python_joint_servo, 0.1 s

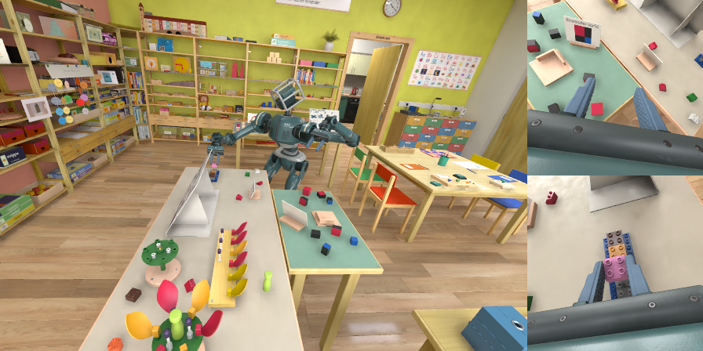R joints 52 32 -36 83 -118 64 -13, 650 -171 90, 58 48 -66, 64 -77 -1, 30. L joints 76 99 -43 121 -84 70 17, 416 409 303, 74 -11 -67, -16 -99 -1, 56. Torso joints 244. Base. Camera 1610 866 695, -75 -49 -44, -58 81 9
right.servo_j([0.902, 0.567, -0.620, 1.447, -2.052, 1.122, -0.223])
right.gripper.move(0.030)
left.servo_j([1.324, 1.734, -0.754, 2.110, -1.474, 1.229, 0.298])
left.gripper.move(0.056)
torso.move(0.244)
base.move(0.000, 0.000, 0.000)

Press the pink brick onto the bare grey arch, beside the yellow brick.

right.servo_j([0.902, 0.567, -0.620, 1.447, -2.052, 1.123, -0.223])
right.gripper.move(0.000)
